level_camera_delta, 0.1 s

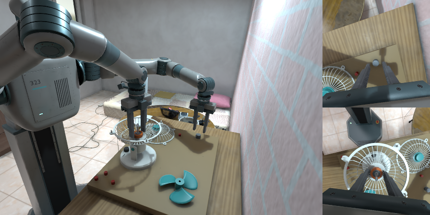R -91 436 699, 0 100 0, 67 0 74, 56. L 231 525 886, 0 100 0, 87 0 -50, 46. Base. Camera 611, 1 41 91, 100 -3 0

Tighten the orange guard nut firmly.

R500500500500423500500 L500500500 B500500500
